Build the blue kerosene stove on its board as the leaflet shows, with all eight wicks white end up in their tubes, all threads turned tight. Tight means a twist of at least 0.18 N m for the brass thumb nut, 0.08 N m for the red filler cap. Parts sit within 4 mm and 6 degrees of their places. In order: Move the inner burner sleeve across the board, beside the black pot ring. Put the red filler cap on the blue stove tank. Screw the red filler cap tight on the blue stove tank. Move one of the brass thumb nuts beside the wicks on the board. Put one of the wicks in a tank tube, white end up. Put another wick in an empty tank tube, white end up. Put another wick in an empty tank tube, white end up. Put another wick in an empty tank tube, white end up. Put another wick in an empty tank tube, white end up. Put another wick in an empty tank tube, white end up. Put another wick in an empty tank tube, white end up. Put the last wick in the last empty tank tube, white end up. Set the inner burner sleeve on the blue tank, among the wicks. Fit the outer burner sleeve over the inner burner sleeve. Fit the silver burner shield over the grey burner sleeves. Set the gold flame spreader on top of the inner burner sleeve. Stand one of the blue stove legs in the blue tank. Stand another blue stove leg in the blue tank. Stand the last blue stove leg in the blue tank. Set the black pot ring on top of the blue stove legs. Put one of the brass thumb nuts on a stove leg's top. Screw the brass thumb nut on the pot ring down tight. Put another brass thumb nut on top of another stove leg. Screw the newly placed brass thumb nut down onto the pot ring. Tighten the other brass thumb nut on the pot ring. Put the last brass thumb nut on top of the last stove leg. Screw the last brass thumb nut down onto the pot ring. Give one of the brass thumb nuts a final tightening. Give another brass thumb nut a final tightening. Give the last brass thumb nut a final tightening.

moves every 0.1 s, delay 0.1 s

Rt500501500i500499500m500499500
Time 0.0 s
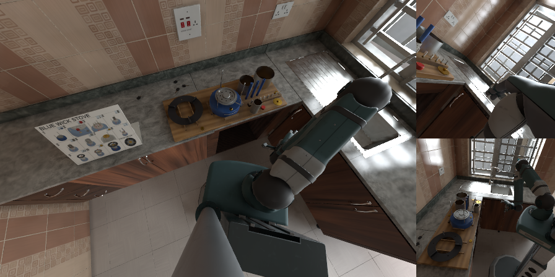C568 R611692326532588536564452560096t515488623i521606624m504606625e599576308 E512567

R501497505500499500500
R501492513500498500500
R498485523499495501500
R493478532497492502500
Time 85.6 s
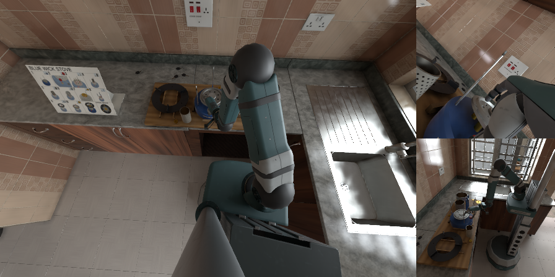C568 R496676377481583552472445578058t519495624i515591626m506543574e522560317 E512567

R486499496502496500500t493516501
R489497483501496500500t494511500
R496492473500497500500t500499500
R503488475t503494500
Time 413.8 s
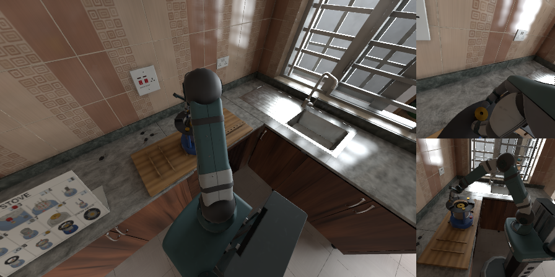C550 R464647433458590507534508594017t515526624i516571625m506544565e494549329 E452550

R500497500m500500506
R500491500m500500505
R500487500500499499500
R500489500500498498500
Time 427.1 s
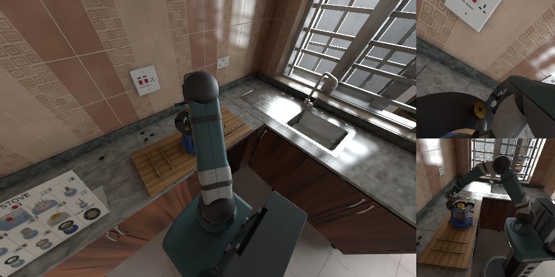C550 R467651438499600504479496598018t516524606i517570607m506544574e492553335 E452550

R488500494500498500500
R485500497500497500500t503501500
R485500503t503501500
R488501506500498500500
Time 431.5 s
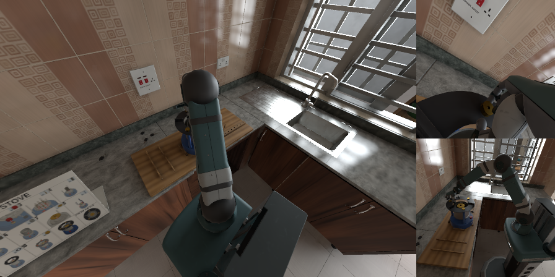C550 R467652432499600504478496598018t517525606i517573608m506544574e493550331 E452550

R504500504
R498500514i501494499
R496500513i500496499
Ri499500500
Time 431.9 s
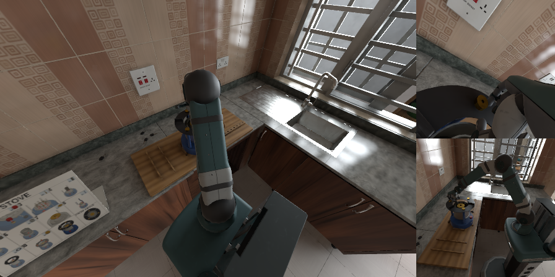C550 R468651435499600504479496598016t517525606i517568607m506544574e493552333 E452550

Ri500502500
hold
R500500501
R500500508
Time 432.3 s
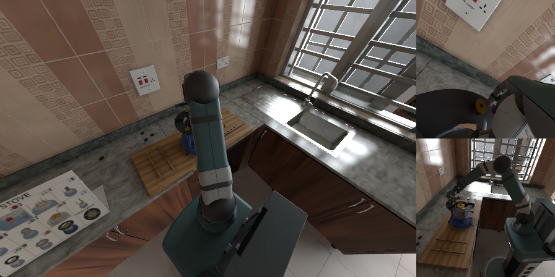C550 R468651435499600504479496598016t517525606i517569607m506544574e493552333 E452550

R498500512
R495500505500499500500
R491500495500497499500
R487500493501496499500t501500500
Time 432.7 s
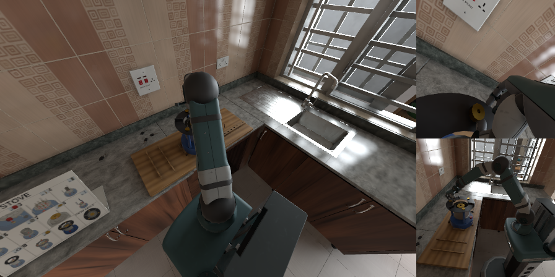C550 R467652438499600504479496598017t516524607i517569607m506544574e492553335 E452550

R484500497501496499500
R484500503500496499500t503500499
R488501505500497499500
R498500491500498499500
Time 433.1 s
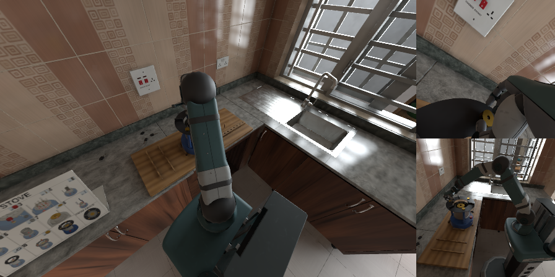C550 R461651437501600504473496596018t518523607i517569607m506544574e490554335 E452550

R508500476t500502499
R512499483500500499500t499501500
R511500499
R513501507500501499500
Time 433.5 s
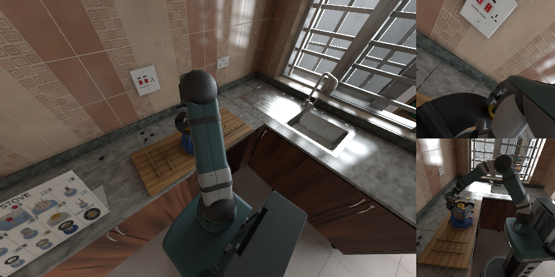C550 R463651431502600505471496596019t518524606i517572608m506544574e491550331 E452550

R516501503500501499500
R516500497500501499500i499496499
R512500496
R502500510500500499500i500495499
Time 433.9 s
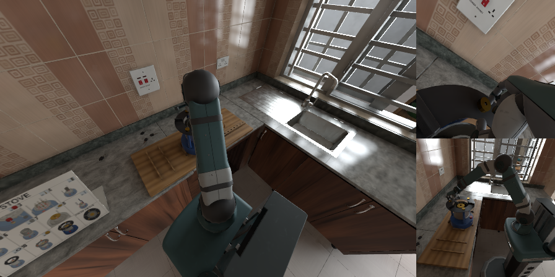C550 R468652432504600505472496596019t517524606i517572608m506544574e493550331 E452550

R492500524501498499500i500495499
R488501517501497499500i500498500
R488501500500497499500i500501500
R488499492501496499500
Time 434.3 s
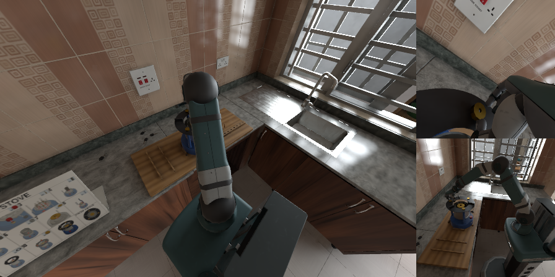C550 R466652437505600506470496595017t515524606i517567607m506544574e492553334 E452550

R485500495501496499500
R485500503500496499500
R489500505500497499500
R499500491501498499500
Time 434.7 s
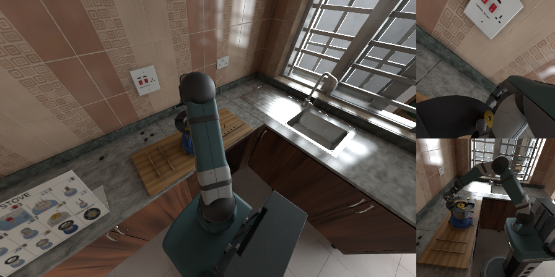C550 R461652436507600506465496593018t518523607i517569607m506544574e490554335 E452550

R510500477
R513499483500500499500
R512499500500501499500
R513501508
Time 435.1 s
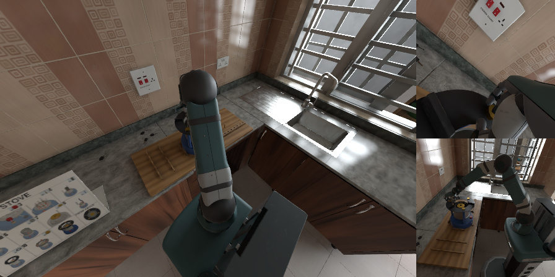C550 R463651431508599508463496593018t518524606i517572608m506544574e492551332 E452550

R517501505500501499500
R516500498500501499500i499497499
R512500497i500496499
R501500511500499499500i500495499
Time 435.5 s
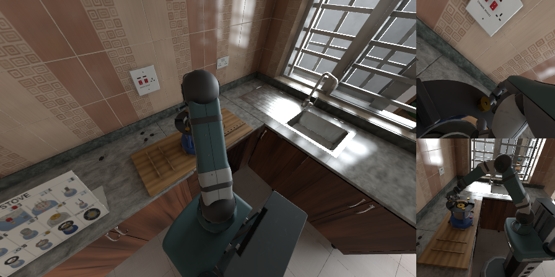C550 R468652432509599508465496593018t517525606i517572608m506544574e493551331 E452550

R490500524501498499500i500495499
R486501515501497499500i500499500
R489500499501497499500i500501500
R494499492
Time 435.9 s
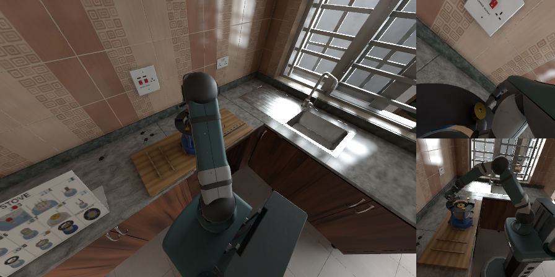C550 R467652438511599508462496593017t516523606i517568607m506544574e492554335 E452550

hold
hold
hold
R494500499500498499500t502501500
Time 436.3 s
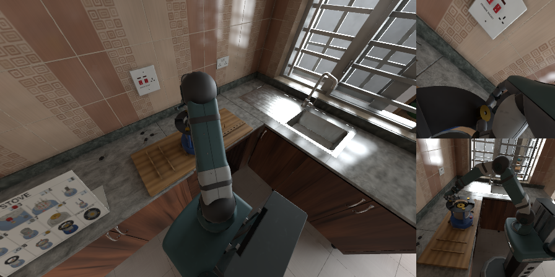C550 R465652436511599509461496592017t516524607i517569607m506544574e491553334 E452550

R488500499500497499500
R486500502500497499500
R489501503500497499500
R501500491501498499500t501502499
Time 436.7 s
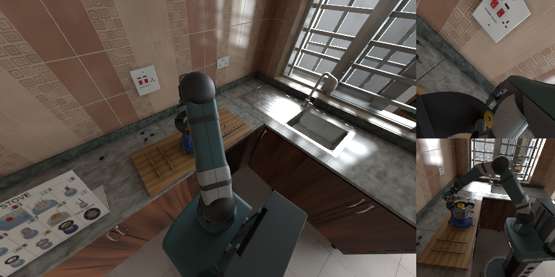C550 R461652436512599510457496590018t518523607i517569607m506544574e490554335 E452550

R512500478t500502499
R514499485501500499500t499501499
R511499501500501499500t499500500
R513501509
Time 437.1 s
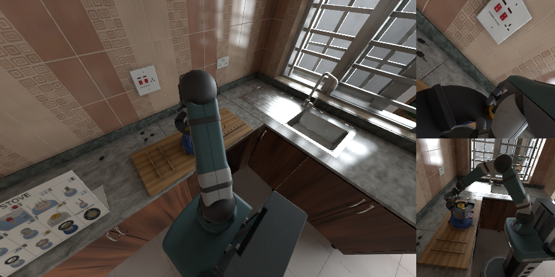C550 R464651431513598511456495590018t518525606i518572608m506544574e492550332 E452550

R517500506500502499500
R517500500i499497500
R512500498i500496499
R499500510500499499500i500495499
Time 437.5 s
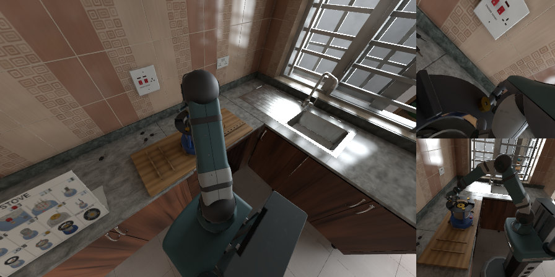C550 R469652433514598511457496590018t518525606i517573608m506544574e493551331 E452550

R488500523501497499500i500496499
R486501515501496499500i500499500
R489501498501496499500i500501500
R489498490501496499500
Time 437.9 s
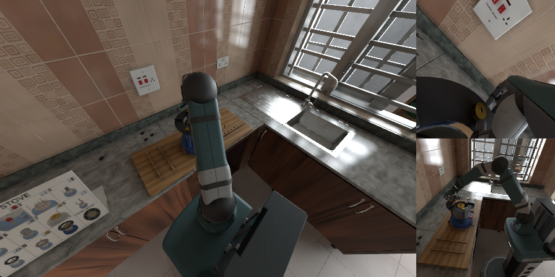C550 R466652438516598512455497589017t516523606i517568607m506544574e492554335 E452550

R486499493501496499500
R484501500500497499500
R488501502500497499500
R501500491
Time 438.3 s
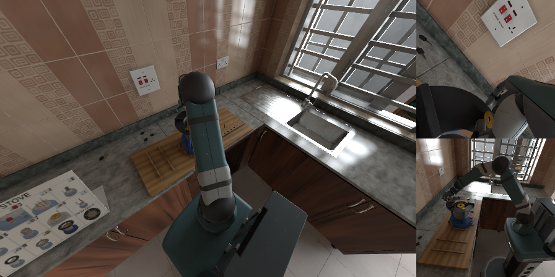C550 R461652436517598514450496586018t517523607i517569608m506544574e490553334 E452550

R514500479501500499500t499502499
R516499485t499501499
R512499501501501499500t499500500
R512501510
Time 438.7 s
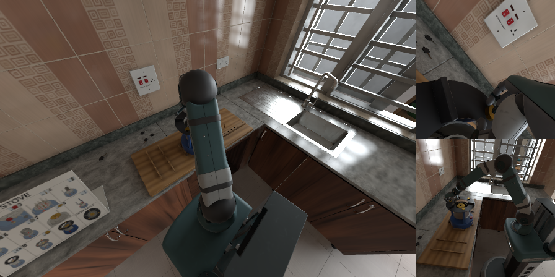C550 R464651431518597516449496586018t517525606i517573609m506544574e491550331 E452550

R515501507500501499500i500496499
R516499501500501499500i500496499
R513499498i500495499
R502500505501500499500
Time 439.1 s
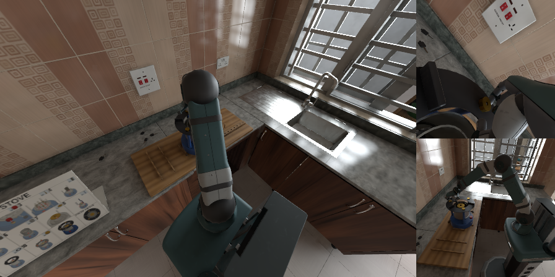C550 R469652433519597516450496586019t517525606i517573608m506544574e493551331 E452550

R492500512501498499500i500495499
R487500509500494496500i500497499
R488501500498491494500i500501500
R491500496498491493500
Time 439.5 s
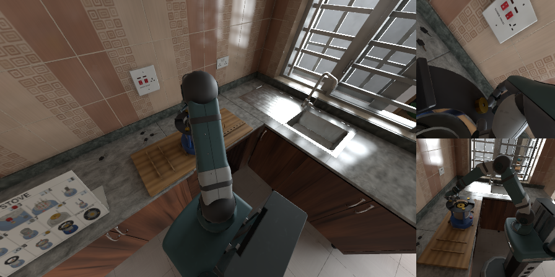C550 R468652436522596516446498584016t517525606i517567607m506544574e492552333 E452550

R495500496498492494500
R497501498499495496500i500501500
Ri500501500
R500500500
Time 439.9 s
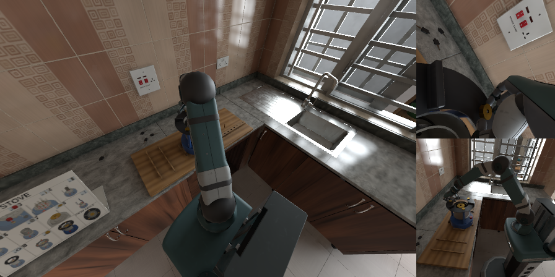C550 R465652435528595517437505578016t516525606i517569607m506544574e491553334 E452550

hold
Rt500499500i499501500
R500500501501499499500
R500500501502497498500i500501500
R500500500503495497500
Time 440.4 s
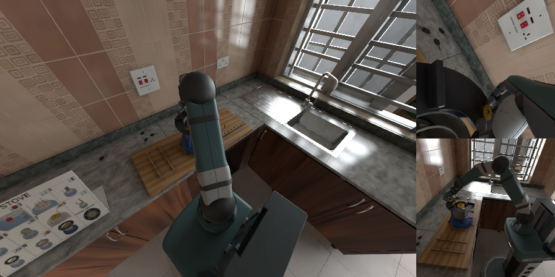C550 R465652435528594518436504577018t516524606i517570607m506544574e490553334 E452550

R501499500503495496500
R501499500503495497500
R500500500502496498500
R500500500501498499500
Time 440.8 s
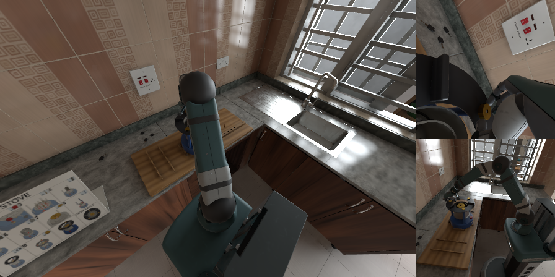C550 R466652436531592524431504572018t516524606i517570607m506544574e490552333 E452550

hold
hold
R500500500
Rt501505500i500495500
hold
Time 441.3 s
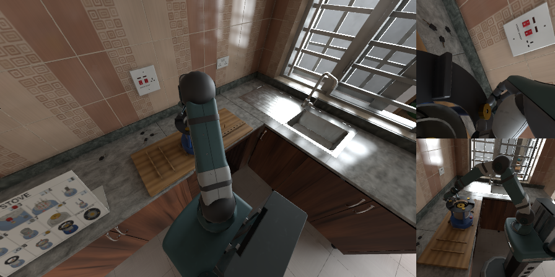C550 R466652436532592525431504572018t516524606i517570607m506544574e490552333 E452550

hold
Rt500501500i500495500
Rt500497500
Rt500497500i500500501
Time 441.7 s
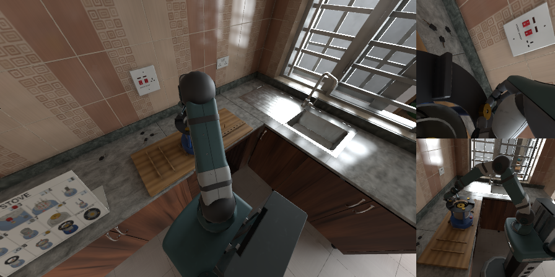C550 R466652436531592525431504572012t517528607i517565608m506544574e490552333 E452550

Rt500506497i501494497m500500498
Rt501515494i502487493m500500497
Rt502520491i504482489m500500497
Rm500500497
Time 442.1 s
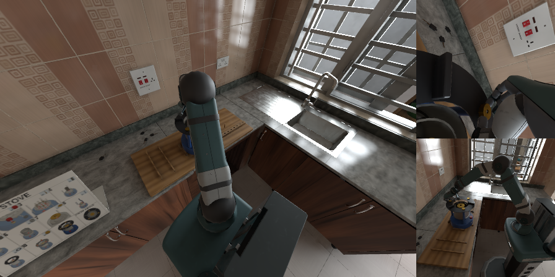C550 R466652436532592525431504572009t517529605i518563607m506544572e490552333 E452550

Rt503519492i504482490m500500497
R500499500498503502500m500500497
R500500500496507505500m500500497
R500500500494511507500t503519491i504481489m500500497
R500500500494513508500
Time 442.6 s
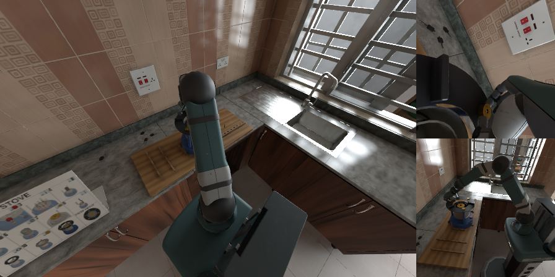C550 R465652435530593521434504575009t517530606i518563607m506544568e490553333 E452550

R499500500494513508500t503519490m500500497
R499500499494514509500
R500500499494515509500
R500500500494515509500m500501498
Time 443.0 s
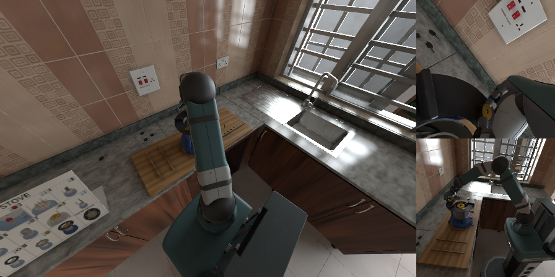C550 R465652435521598508448504586008t515530607i518562608m506544565e490553334 E452550

R500500500495515509500
R501500500496515509500
R501500500497515509500
R501500500497516510500
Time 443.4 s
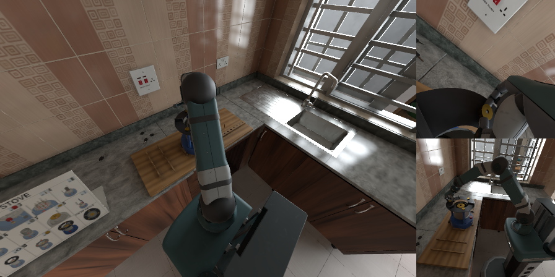C550 R464652434508600498467505594009t514530606i518562607m506545563e491554335 E452550

R501500500498516510500
R501500500498515510500
R502500500499515510500t507519490i503482490
R502500500499515510500
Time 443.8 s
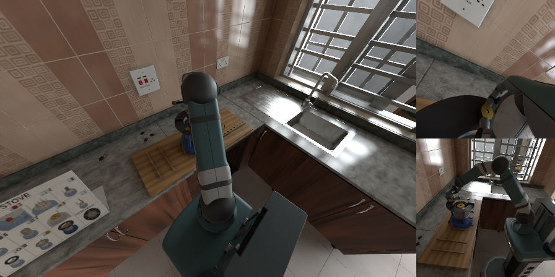C550 R464652434493600494488505599008t513530606i518562607m506545563e492553335 E452550

R502500500500515510500
R501500500501515511500
R501500500501515511500
R501500500501514511500t509518490
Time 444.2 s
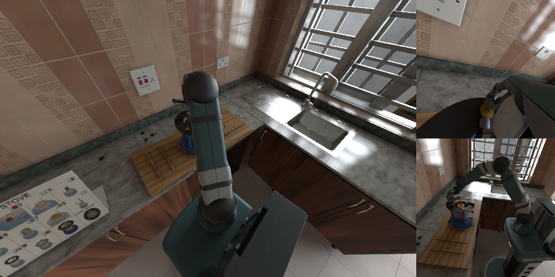C550 R464652434478597498508504600008t513531606i521562608m506545563e492552334 E452550

R501500500502514511500
R501500500503513511500
R501500500503511510500
R501499500502509508500
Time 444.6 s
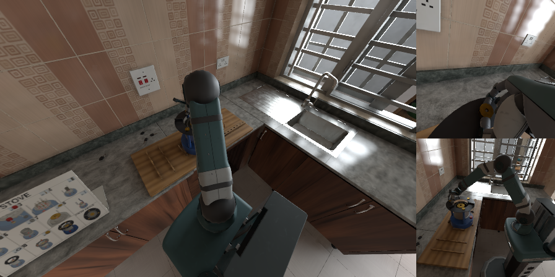C550 R463652434463593506527504596007t512531606i521563608m506545563e493551333 E452550

R501499500501506505500t511518491i501481489
hold
hold
hold
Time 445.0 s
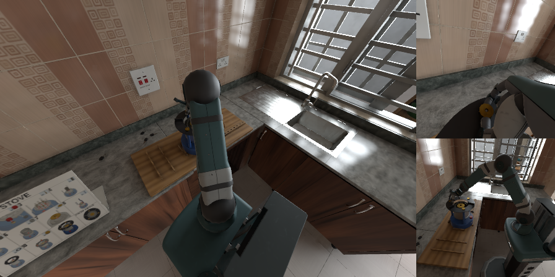C550 R463652434457590511534504594008t512532606i519563608m506545563e493551332 E452550

R498499501
Rt509519489i504483490
hold
Rt505510496i502491496
